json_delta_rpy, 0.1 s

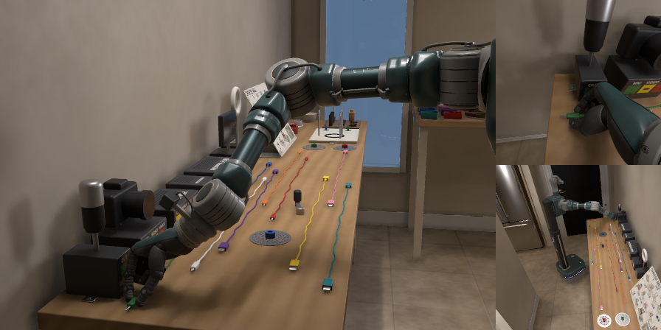R 648 -329 15, 46 25 -85, 48 -88 0, 5, tips 16 31 125, 16 59 126, 6 44 74, -10 40 66, -21 39 60. Base. Camera 805 555 454, -39 -89 -23, -92 40 -2

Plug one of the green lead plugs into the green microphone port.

{"arm": {"grip": 0.00, "thumb": {"thumb_x": 0.1, "thumb_y": 2.0, "thumb_z": 0.2}, "index": {"index_x": 0.0, "index_y": -1.3, "index_z": 0.1}}}
